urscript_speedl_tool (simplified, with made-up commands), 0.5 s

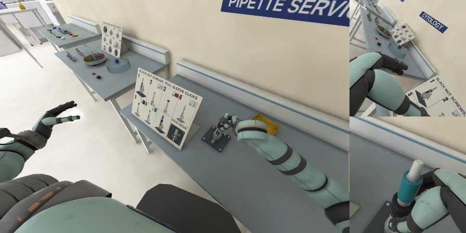R 212 464 324, -38 87 31, 65 1 76, 45, tips 12 11 104, 18 69 106, 3 68 105. L -361 294 279, 76 9 64, 64 -8 -76, 81, tips 13 10 103, 18 -89 104, 3 -89 105. Base. Camera 623, -2 77 64, 100 3 0

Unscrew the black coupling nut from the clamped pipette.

right: speedl(in_tool([0.002, -0.002, -0.001, -0.42, 0.02, 0.74]), a=5)
right: rq_move(156)
right: set_thumb([0.000, 0.017, 0.000])
right: set_index([0.000, -0.016, 0.000])
right: set_middle([0.001, -0.016, 0.000])
left: speedl(in_tool([-0.001, -0.002, -0.001, 0.00, 0.00, 0.00]), a=5)
left: rq_move(0)
left: set_thumb([0.000, 0.000, 0.000])
left: set_index([0.000, 0.000, 0.000])
left: set_middle([0.000, 0.000, 0.000])
set_base([0.000, 0.000, 0.000])
